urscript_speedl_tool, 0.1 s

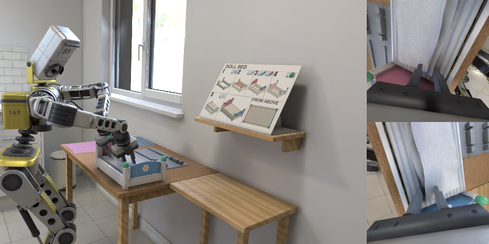R -226 453 1345, 19 91 36, 74 -37 55, 30. L -343 453 1504, 25 92 29, -75 37 -55, 29. Base. Camera 547, 1 18 98, 100 -6 0

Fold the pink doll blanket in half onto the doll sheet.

speedl(in_tool([0.003, -0.007, -0.047, 0.04, 0.03, 0.02]), a=5) # right
rq_move(177) # right
speedl(in_tool([-0.001, 0.008, -0.055, -0.04, -0.04, 0.02]), a=5) # left
rq_move(176) # left
set_base([0.000, 0.000, 0.00])
